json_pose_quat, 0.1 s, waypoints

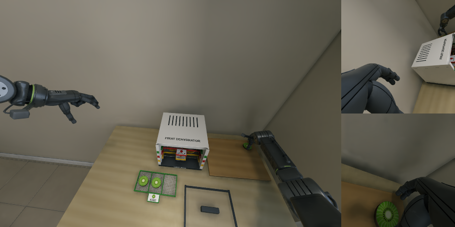R 575 -526 48, 0 0 -100, 79 -62 0, 66, tips 12 0 104, 20 79 105, 6 79 105, -8 34 55, -18 32 50. L 482 296 422, 14 -15 -98, -68 70 -21, 77, tips 13 6 104, 20 -84 105, 5 -84 105, -8 -33 55, -18 -33 50. Base. Camera 137 -3 718, 74 -3 -67, -4 -100 0
{"right": {"position": [0.575, -0.526, 0.048], "rotation": [0.000, -0.899, -0.438, 0.002], "gripper": 0.066, "thumb": [0.012, 0.000, 0.104], "index": [0.020, 0.079, 0.105], "middle": [0.006, 0.079, 0.105], "ring": [-0.008, 0.034, 0.055], "little": [-0.018, 0.032, 0.050]}, "left": {"position": [0.482, 0.296, 0.422], "rotation": [0.038, -0.372, 0.922, -0.099], "gripper": 0.077, "thumb": [0.013, 0.006, 0.104], "index": [0.020, -0.084, 0.105], "middle": [0.005, -0.084, 0.105], "ring": [-0.008, -0.033, 0.055], "little": [-0.018, -0.033, 0.050]}, "base": [0.000, 0.000, 0.000]}

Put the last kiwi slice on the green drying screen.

{"right": {"position": [0.574, -0.527, 0.025], "rotation": [0.000, -0.897, -0.442, 0.002], "thumb": [0.012, -0.001, 0.104], "middle": [0.005, 0.079, 0.105]}, "left": {"position": [0.482, 0.295, 0.422], "gripper": 0.078, "ring": [-0.008, -0.034, 0.055]}, "base": [0.000, 0.001, 0.000]}
